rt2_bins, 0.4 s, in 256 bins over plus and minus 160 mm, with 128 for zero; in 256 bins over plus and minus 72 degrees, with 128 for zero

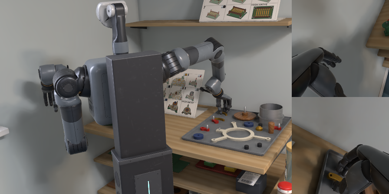R 442 -714 822, 1 -3 -100, 31 -95 4, 21, tips 17 28 123, 25 66 125, 6 66 125, -13 40 67. L 433 260 1027, 0 0 -100, -100 0 0, 96, tips 17 13 122, 29 -106 123, 6 -107 125, -18 -107 121. Base. Camera -1263 365 1530, 91 -31 -29, -35 -94 -7

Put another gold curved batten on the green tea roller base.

0 128 129 129 128 128 128 221 128 132 128 128 124 128 128 124 128 128 128 128 128 128 128 128 128 128 0 128 128 128 128 128 128 128 128 128 128 128 128 128 128 128
